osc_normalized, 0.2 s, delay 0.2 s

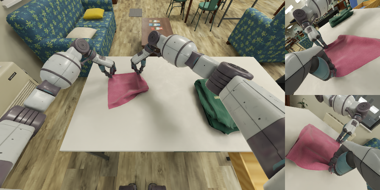R 818 28 836, -1 2 -100, -16 99 2, 0, tips 22 47 154, 31 64 155, 6 61 155. L 778 231 836, 1 -3 -100, -17 99 -3, 0, tips 21 -48 154, 30 -60 154, 6 -62 155. Base. Head 0 55. Camera 192 0 1425, 57 0 -82, 0 -100 0

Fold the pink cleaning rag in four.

[-0.002, 0.002, 0.043, 0.000, 0.000, 0.000, 1.00, 0.000, 0.000, 0.000, 0.000, 0.000, 0.000, 0.000, 0.000, 0.000, -0.008, -0.003, 0.045, 0.000, 0.000, 0.000, 1.00, 0.000, 0.000, 0.000, 0.000, 0.000, 0.000, 0.000, 0.000, 0.000, 0.000, 0.000, 0.000, 0.000, 0.000]
